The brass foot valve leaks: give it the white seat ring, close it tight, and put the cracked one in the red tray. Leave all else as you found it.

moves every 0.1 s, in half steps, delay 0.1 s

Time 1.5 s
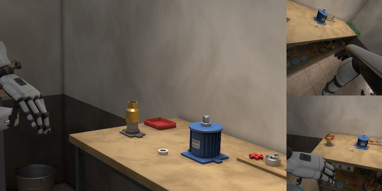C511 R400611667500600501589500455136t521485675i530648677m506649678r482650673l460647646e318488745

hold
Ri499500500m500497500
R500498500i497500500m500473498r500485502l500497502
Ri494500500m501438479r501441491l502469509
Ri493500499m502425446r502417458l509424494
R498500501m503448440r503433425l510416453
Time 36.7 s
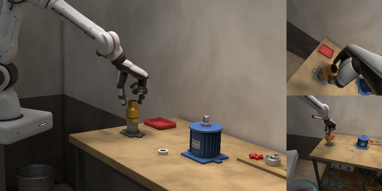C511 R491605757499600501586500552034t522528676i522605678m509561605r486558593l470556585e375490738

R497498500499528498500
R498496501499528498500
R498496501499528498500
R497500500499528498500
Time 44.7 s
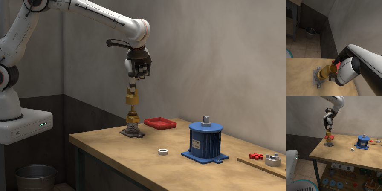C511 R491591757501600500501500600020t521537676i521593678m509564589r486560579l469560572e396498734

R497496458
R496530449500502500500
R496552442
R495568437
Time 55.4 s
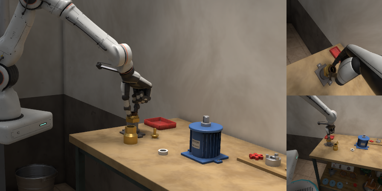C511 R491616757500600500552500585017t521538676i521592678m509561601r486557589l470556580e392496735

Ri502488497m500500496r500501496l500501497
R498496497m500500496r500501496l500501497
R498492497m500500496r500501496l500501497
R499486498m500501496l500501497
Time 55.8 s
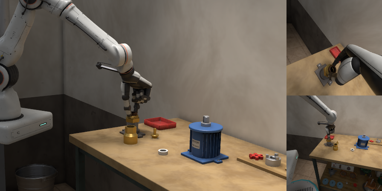C511 R491616757500600500552500585017t521539676i522592678m510562594r486558584l470558575e392496735

R499480496r499502498
R507476485500504500500
R520478469500508500500m500502499r499502498l500501499
R535488448500512500500
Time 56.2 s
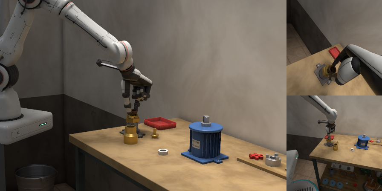C511 R492614757500600500552500585017t521538677i522592678m510562590r486559581l469559573e391495735

R546498433500516500500
R552510424500516500500
R555520422500516500500
R552534424499516498500
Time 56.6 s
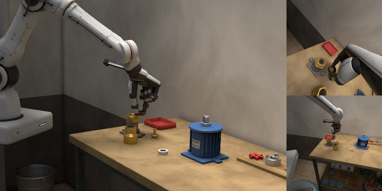C511 R500612745499600500561500580018t521539677i522592678m510564589r485561579l469560572e397498730

R546550430498518497500
R535566446498518497500
R525576463499516498500t502512497i501489497r500501500
R513572481498512497500
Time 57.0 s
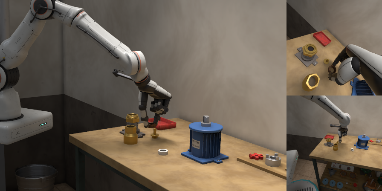C511 R512623728499600500571501570018t521539677i522592678m510564589r485561579l469560572e407506724

R503558493498508497500
R497536500
R497520500
R498506501
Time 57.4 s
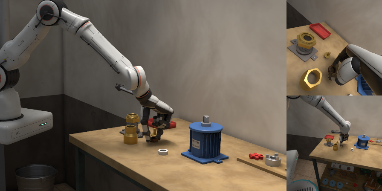C511 R514636725499600500575501566018t521539676i521592678m510564589r486561579l469560572e413511722

hold
R497498500
hold
hold
hold
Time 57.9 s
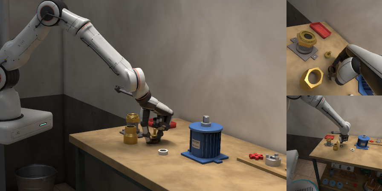C511 R514637725500600499575501566018t522539676i521592678m510564589r486561579l469560572e413511722

Rt501506499i501494499
R497496500t500499500i500499500
Ri500501500
R497494500t500499500i500502500
R497480500t500499500i500502500
R499464496502502499500t500497500i500502500
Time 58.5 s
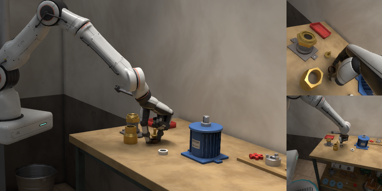C511 R514636725499600500575501566021t521537677i521595679m510564589r486561579l469560572e413511722

R504462478502512499500t500492500i500508500m500497504r500497504l501498504
R508468455500522500500t500495500m500499505r500496505l500499505
R512476430500528500500m499497511r500498508l501497508
R515484414500532500500i500500499m499499510r500499505l500499505
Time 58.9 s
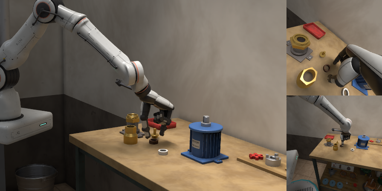C511 R516629719500600500582500557030t521531677i521602679m510562594r486558584l469558576e409508722

R517494402499532498500m499500509r500500503
R518498404499532498500m500500503r500500503l500500502
R516500415499532498500m500501503l501500502
R512506430497532500500r500500503l501500502
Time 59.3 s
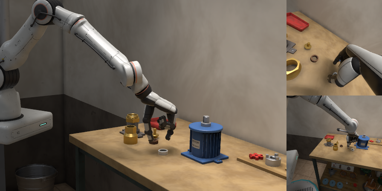C511 R520628699500600501594500535029t521531677i521602678m509561604r486557590l469557581e409510716

R506514454497522500500r500500503l501500502
R503518476497512500500r500500503l500499502
R500514490l500499501
Rl501499501
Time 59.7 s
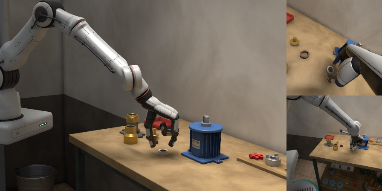C511 R522631690499600501598501522030t521531677i521602678m509562605r486557593l469557584e411512713

hold
hold
hold
hold
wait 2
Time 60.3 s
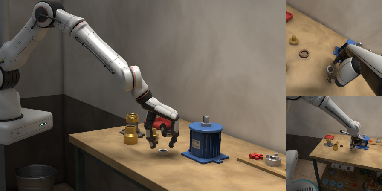C511 R522632690500600500598501522030t521531677i521602678m509562605r486557594l470556585e411512713

R498498501
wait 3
R501510502
R504522502t500503500i500499500
R504526502t500505500i500496500
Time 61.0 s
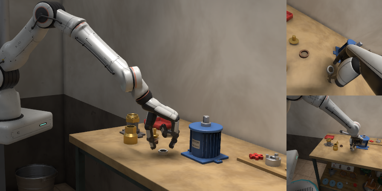C511 R522633690500600500598501522030t521531677i521602678m509562605r486557594l470556585e411512713

R500520500
Rt500504500i500496500
R498500501t500504500i500496500
hold
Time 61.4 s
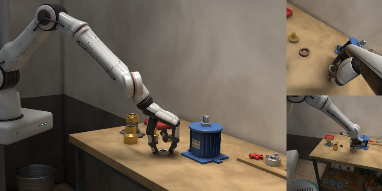C511 R523637690499600500598501522022t521537677i522598678m509562605r486557594l470556585e413515713

Rt500504500i500496500
Rt500504500i500496500
Rt500499500i499500500
Rt500503499i500496499m500500499r500500499l500500499
Rt501508498i501492498m500500495r500500496l500500496
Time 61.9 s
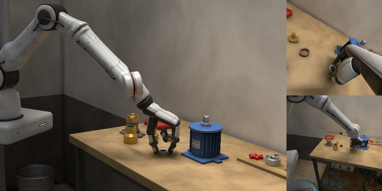C511 R523637690500600500598501522019t521539677i522596678m509562605r486557594l470556585e413515713

Rt501511497i501490497l501500496
Ri501491498m500500495r500500496l501501496
R497494500t501511498i501491498m500500496r500500496l501501496
R497478500t501510498m500500496r500500496
